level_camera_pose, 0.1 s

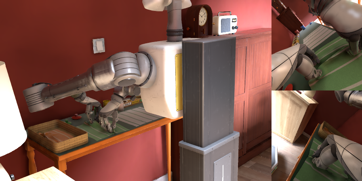R -157 581 1525, -1 100 -1, -79 -1 -62, 0, tips 16 37 133, 24 49 134, 8 50 134, -12 51 132. L -246 567 1647, 1 100 1, -77 1 -64, 23, tips 15 -32 134, 25 -70 135, 6 -72 135, -12 -73 131. Base. Camera 596, -1 24 97, 100 4 0
R461645631499600499421499438000t500500500i500500500m500500500r500500500 L438642662501600501423501436023t500500500i500500500m500500500r500500500 B500500500

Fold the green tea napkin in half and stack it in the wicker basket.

R461646631500600499421499438000t504535484i495482491m497490495 L439644662501600501423501436027t499503500i500498500
